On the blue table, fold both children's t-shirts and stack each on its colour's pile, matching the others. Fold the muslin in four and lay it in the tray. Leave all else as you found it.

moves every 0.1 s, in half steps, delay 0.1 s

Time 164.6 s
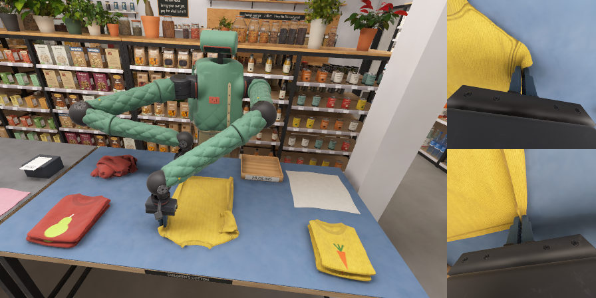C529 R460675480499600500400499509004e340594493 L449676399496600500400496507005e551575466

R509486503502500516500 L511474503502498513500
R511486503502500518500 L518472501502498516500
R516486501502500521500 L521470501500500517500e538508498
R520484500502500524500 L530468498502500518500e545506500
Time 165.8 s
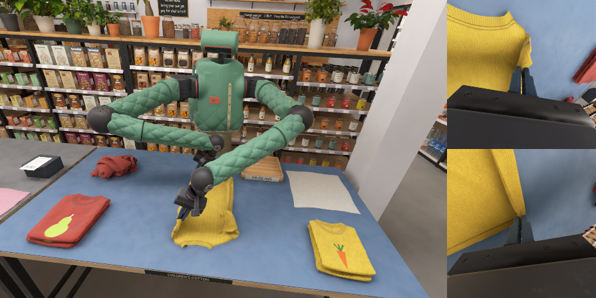C529 R474670480449586503414449506004e387583458 L470665398455589503411455505005e594582470

R516506501502500521500e585458465 L523514500500500517500
R511506503502500518500e569472475 L517518503502500516500
R509504503502500516500e561476481 L513512501500500514500
R506506503502500513500e548482485 L507512501500500511500
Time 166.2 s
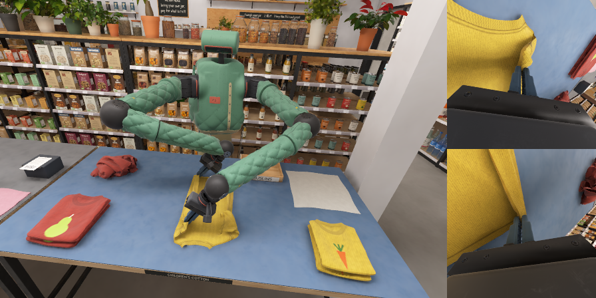C529 R477672480436577504423436505004e403575452 L474669398445583503417445505005e601591473

R504504501500498511500e540486488 L506510503501500510500
R503502503500500508500 L503508503500500508500
R504502501501500507500 L501506501499500507500
L500502503
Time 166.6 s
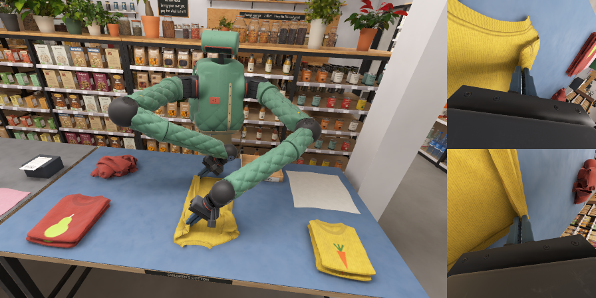C529 R477673480430572504428430505004e410573450 L475672398439579504421439505005e603596474

hold
R500498503499500501500
hold
hold
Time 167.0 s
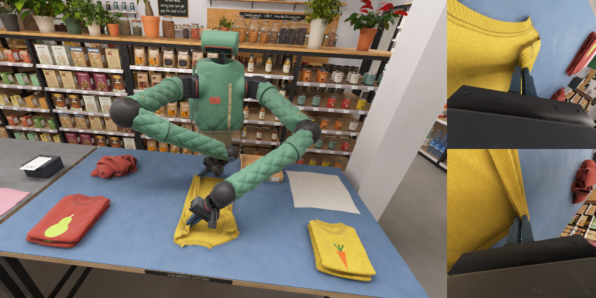C529 R477673480429571504429429504004e410573450 L475672398439579503421439505005e604597475

R500498503500500500511 L499498501500500500513
R494498503500500500522 L494498503500500500525
R493496504 L490494504
R494492503 L492492503
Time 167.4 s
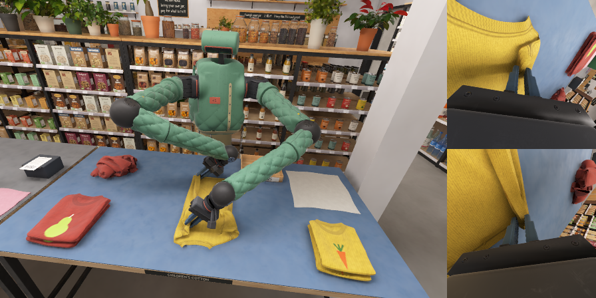C529 R476673480429571504430429504026e409573450 L474672398439579504421439505030e603597474

L494492503
L501494501
R513496501 L516496501
R528496500 L531496500
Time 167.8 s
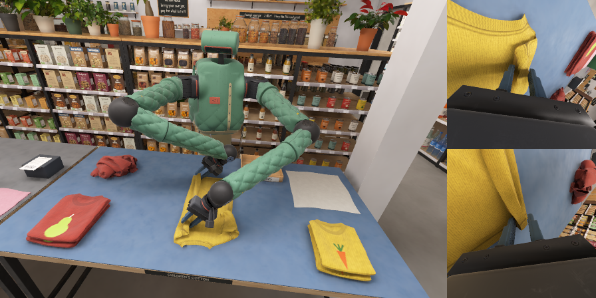C529 R476673480429571504429429504026e409573450 L473672398439579504421439505030e602596474

R548498500e548506488 L551496500e526512511
R561498498e568488485 L566496498e534508514
R554498500499500496500e558474490 L561496498501500499500
R535496501499500490500e531476497 L544496501500500494500
